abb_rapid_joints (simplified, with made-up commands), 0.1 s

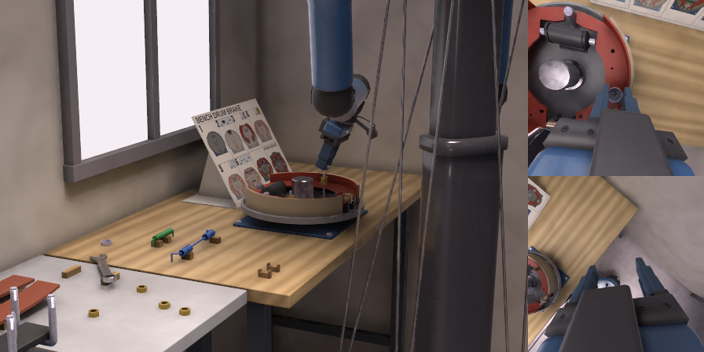R joints 31 -2 130 13 -106 -25, 427 -369 1093, 42 0 -91, 0 -100 0, 69. L joints -40 8 85 -22 -88 79, 457 12 911, 29 24 -93, 64 -77 0, 26. Torso joints 830. Base. Camera -1552 1109 1412, 89 -41 -23, -42 -91 0
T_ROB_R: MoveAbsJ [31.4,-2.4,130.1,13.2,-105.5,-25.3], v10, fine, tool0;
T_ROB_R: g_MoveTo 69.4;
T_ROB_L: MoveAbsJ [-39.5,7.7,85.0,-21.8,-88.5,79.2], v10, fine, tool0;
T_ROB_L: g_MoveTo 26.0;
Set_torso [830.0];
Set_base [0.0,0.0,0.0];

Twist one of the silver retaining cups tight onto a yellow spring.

T_ROB_L: MoveAbsJ [-39.6,7.9,83.5,-21.8,-87.2,79.8], v60, fine, tool0;
T_ROB_L: g_MoveTo 1.0;
Set_base [0.0,-0.1,0.0];
